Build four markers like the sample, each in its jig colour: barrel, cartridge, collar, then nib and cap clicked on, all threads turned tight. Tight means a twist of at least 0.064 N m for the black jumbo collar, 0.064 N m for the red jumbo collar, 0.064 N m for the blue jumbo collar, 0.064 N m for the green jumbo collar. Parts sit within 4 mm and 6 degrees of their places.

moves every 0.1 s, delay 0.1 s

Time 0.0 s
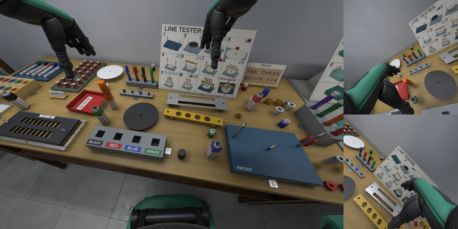C552 R529534336500600500497500600096t515488623i521606624m504606625r487607622l472604602e605518285 L444537327500600500503500400096t515512623i521394624m504394625r487393622l472396602e383530259

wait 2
Ri501500500r500489501l500498501
Ri502500500m501500500r500458494l502476507
Rm502500500r502436467l506446496
Rm502500500r503447447l507438468
Ri501500500r502475452l504460454
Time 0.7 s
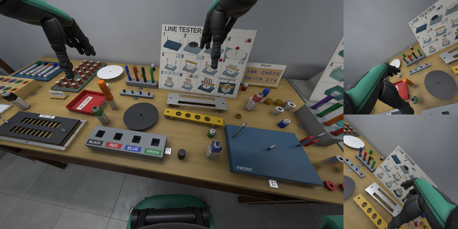C552 R529534336500600500497500600096t515488623i522605624m504606625r487580621l473591608e605518285 L444537327500600500503500400096t515512623i521394624m504394625r487393622l472396602e383530259

hold
Rl501500485
Ri500498501r500500498l501500494
R505502500500499500500t500506501i500491501m500494500l501500496 L495501500
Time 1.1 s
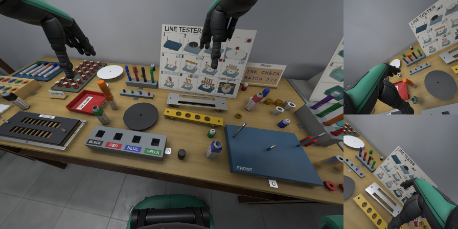C552 R529534336500600501497499600096t515488623i524605624m506606625r490540568l478539564e605518285 L444537327500600500503500400096t515512623i521394624m504394625r487393622l472396602e383530259

R512506501500498500500t500511501i500486501m500488500 L486504500500502500500
R521510503500497500500t500511501i500488500m500488500 L475509501500503500500
R530514504500496500500t500512500i500490499m500488500 L464512502500504500500
R537519504500495500500t500513500i500489500m500488500 L456515502500505500500
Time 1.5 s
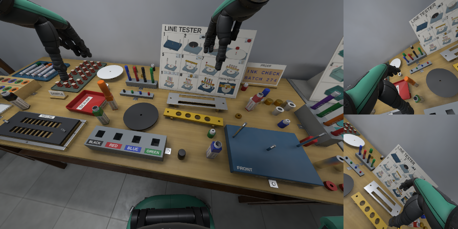C552 R534537336500600501494499600082t515497624i524592626m506596625r490540567l479539560e609520281 L438540327500600500501500400096t515512623i521394624m504394625r487393622l472396602e380531253

R542521505500494500500t500513500i500488500m500488500 L452516502500506500500
R544522506500494500500t500512500i500494500m500488500 L450517502500506500500
R545522506500494500500t500505500i500495500m500495500 L450517502500505500500
R545523506500494500500t500503500m500496500 L452516502500505500500
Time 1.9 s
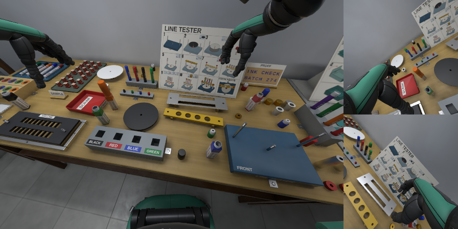C552 R549544339500600501487499599057t515510624i523581625m506584625r490540567l479539560e621527268 L421546328500600500493500400096t515512623i521394624m504394625r487393622l472396602e376530236

R544523506500494500500t500503500i500497500m500498500r500500499 L455515502500505500500
R544522506500494500500t501517498i499491499m500491498r500500497l500500498 L464512502501504500500
R545522506500494500500t500503500i500498500m500498500r500500499l501500500 L474509502501503501500
R545523506500494500500t500498500i500502500m500501500l500500501 L485505501
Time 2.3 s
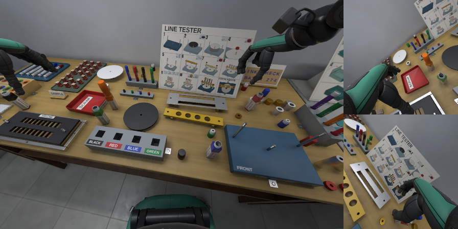C552 R571556342500600500477500597043t515518624i523576625m506577625r490540566l479539559e628531254 L399553329501600500485500401096t515512623i521394624m504394625r487393622l472396602e375528226

R545523506500494500500r500500501l500500501
R542522506500494500500 L500500500500500500500
R537520505500494500500
R527517504500496500500t500499500
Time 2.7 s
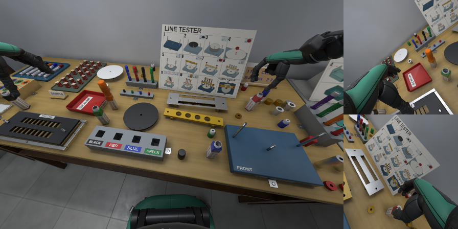C552 R588564344500600500469500595045t515517624i523577625m506577625r490540566l478539560e630531245 L395555329500600500484500401096t515512623i521394624m504394625r487393622l472396602e375528225

R516513502
R507509501500499499500
R503505500 L500499499
R501502500
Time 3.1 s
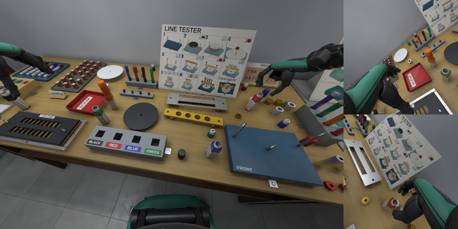C552 R598571346500600500464500593046t515516624i523578625m506578625r490540566l478539560e631532244 L395555329500600500484500401096t515512623i521394624m504394625r487393622l472396602e375528225

hold
hold
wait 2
R499507502500501501500
R499515503500502501500
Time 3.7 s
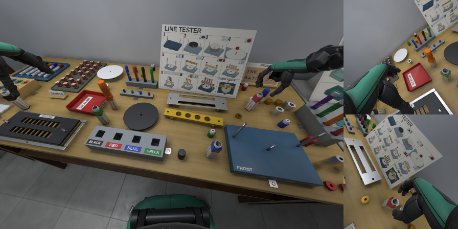C552 R598572346500600500463500593046t515516624i523578625m506578625r490540566l478539560e631532244 L395555329500600500484500401096t515512623i521394624m504394625r487393622l472396602e375528225

R500522502500502500500
R500524501
R500522500500501500500
R500518500
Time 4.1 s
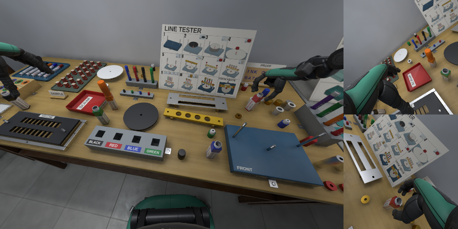C552 R598581347500600500466500594047t515516624i523578625m506578625r490540566l478539560e631533244 L395555329500600500484500401096t515512623i521394624m504394625r487393622l472396602e375528225

R500510500
hold
hold
hold
hold
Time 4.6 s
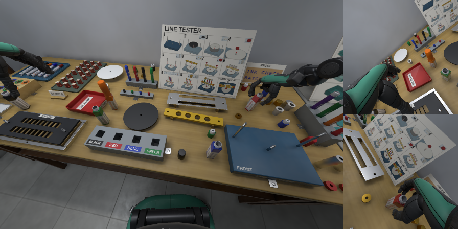C552 R598586347500600500466500594047t515516624i523578625m506578625r490540566l478539560e631534244 L395555329500600500484500401096t515512623i521394624m504394625r487393622l472396602e375528225

R500500500t500505500i500496500m500495500
hold
Rt500505500i500496500
Rt500504500i500496500m500495500
Rt500504500i500496500m500495500
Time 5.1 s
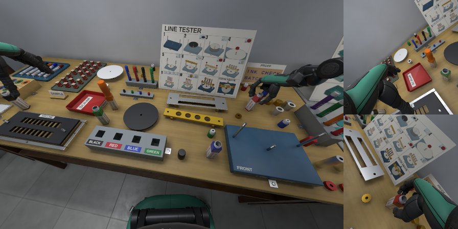C552 R598586347500600500466500594037t515521624i523574625m506573625r490540566l478539560e631534244 L395555329500600500484500401096t515512623i521394624m504394625r487393622l472396602e375528225

Ri500496500
Rt500504500i500496500m500495500
Rt500504500i500496500m500495500
Rt500504500i500496500
